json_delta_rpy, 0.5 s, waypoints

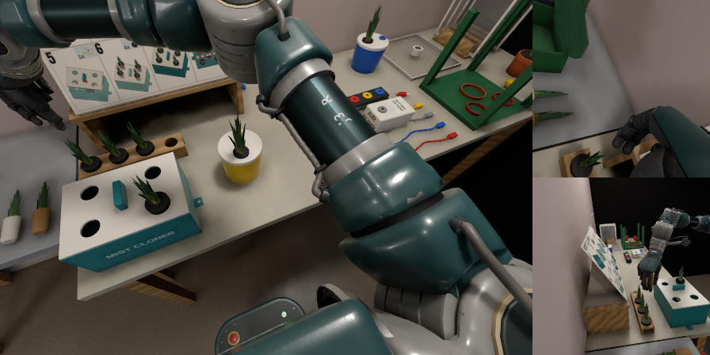R 603 252 224, -1 0 -100, 71 70 -1, 38, tips 15 20 124, 24 73 126, 7 74 125, -9 40 66, -21 39 59. Base. Head -22 57. Camera 119 -26 556, 50 -20 -84, -37 -93 0

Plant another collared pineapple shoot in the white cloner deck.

{"arm": {"position": {"x": 28.7, "y": 19.4, "z": -45.8}, "rotation": {"roll": -0.2, "pitch": -0.3, "yaw": 1.6}, "thumb": {"thumb_x": 0.0, "thumb_y": -0.4, "thumb_z": 0.3}, "index": {"index_x": 0.0, "index_y": 0.1, "index_z": 0.0}, "middle": {"middle_x": 0.0, "middle_y": 0.1, "middle_z": 0.0}, "ring": {"ring_x": 0.0, "ring_y": 0.0, "ring_z": -0.4}, "little": {"little_x": 0.1, "little_y": 0.1, "little_z": -1.0}}, "head": {"pan": 0.1, "tilt": 0.0}}
